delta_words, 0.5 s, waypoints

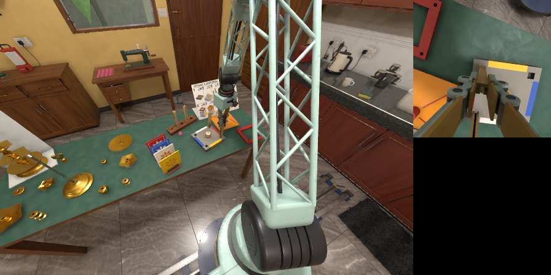R 110 655 705, 0 100 0, -79 0 -62, 17. Camera 1585, 0 75 66, 100 0 0

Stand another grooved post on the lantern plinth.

R open 23
